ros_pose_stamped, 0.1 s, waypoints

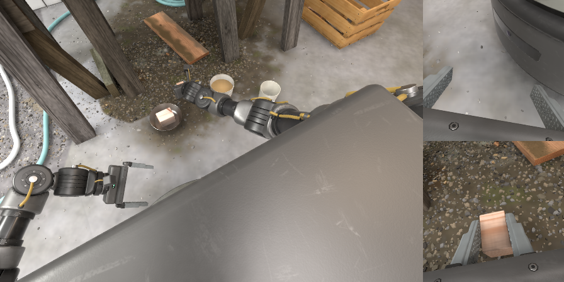R 729 -230 67, 80 -3 -60, -4 -100 0, 35. L 352 76 128, -30 -74 -61, -76 57 -32, 110. Camera 104 -31 803, 38 -22 -90, -50 -87 0
right_pose: {position: {x: 0.7294, y: -0.2303, z: 0.0668}, orientation: {x: 0.895, y: -0.018, z: 0.446, w: 0.007}}
right_gripper: {position: 0.0348}
left_pose: {position: {x: 0.3524, y: 0.0762, z: 0.1280}, orientation: {x: 0.338, y: -0.830, z: 0.317, w: 0.310}}
left_gripper: {position: 0.1100}

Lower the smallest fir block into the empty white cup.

right_pose: {position: {x: 0.7249, y: -0.2375, z: 0.0917}, orientation: {x: 0.895, y: -0.012, z: 0.446, w: 0.004}}
right_gripper: {position: 0.0249}
left_pose: {position: {x: 0.3524, y: 0.0761, z: 0.1282}, orientation: {x: 0.338, y: -0.830, z: 0.317, w: 0.310}}
